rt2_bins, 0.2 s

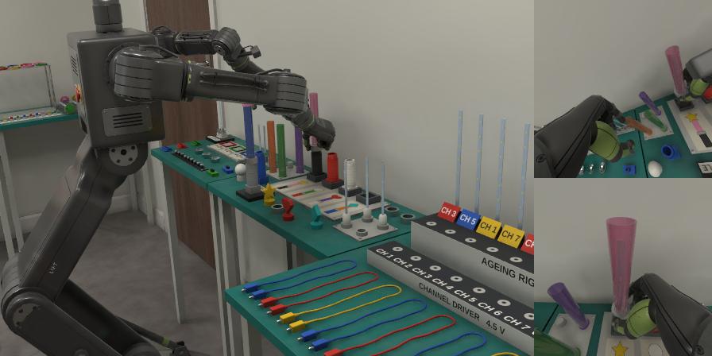R 596 114 863, 8 57 -82, 99 -15 -1, 17, tips 14 24 124, 16 69 125, 6 43 72, -10 40 63, -21 39 57. L 473 239 985, 0 0 -100, -92 -39 0, 20, tips 15 -22 124, 15 -72 125, 6 -43 74, -10 -40 66, -21 -39 59. Base. Camera -184 -1518 1352, 34 89 -31, 93 -37 -6

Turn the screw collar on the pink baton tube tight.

0 127 128 129 128 127 74 250 128 127 129 127 129 129 128 128 127 128 128 127 128 128 127 128 128 128 128 128 128 199 128 128 128 128 128 128 128 128 128 128 128 128 128 128 128 128 128 128
